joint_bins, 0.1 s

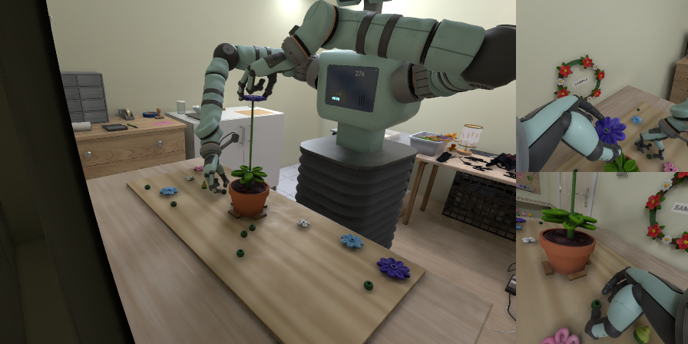R joints 96 44 -129 87 -125 -16 -89, 512 -88 839, -27 42 -87, 84 55 0, 16, tips 14 19 90, 14 59 91, 5 37 62. L joints 89 59 -60 112 93 -70 100, 506 34 1129, -7 -50 -86, -99 14 0, 30, tips 13 -10 105, 13 -70 105, 5 -37 55. Torso joints 261. Camera 901 557 1207, -58 -72 -37, -79 61 5

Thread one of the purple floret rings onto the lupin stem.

127 128 129 127 128 129 127 45 129 126 129 127 131 129 128 128 130 120 127 126 130 117 133 129 50 127 130 128 127 127 128 128 128 128 128
